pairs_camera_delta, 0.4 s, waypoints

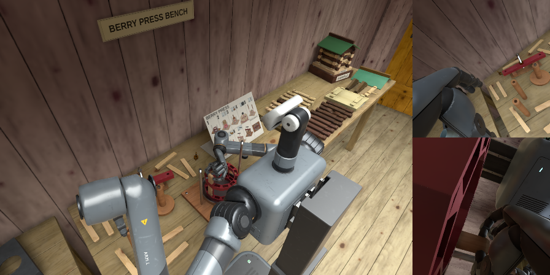R 18 185 1120, -68 67 -30, 64 36 -67, 10, tips 17 27 108, 25 63 109, 6 45 64, -14 43 57. L -243 201 629, 1 75 66, 66 48 -57, 96, tips 17 13 122, 29 -106 123, 6 -107 125, -18 -107 121. Base. Camera 1057, -1 -75 -66

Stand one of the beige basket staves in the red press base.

R: position x=+0 y=+5 z=+4 grip=+3 thumb thumb_x=+0 thumb_y=-2 thumb_z=+0 index index_x=+0 index_y=+2 index_z=+0 middle middle_x=+0 middle_y=+0 middle_z=+0 ring ring_x=+0 ring_y=+0 ring_z=+0 | L: position x=+0 y=+0 z=+0
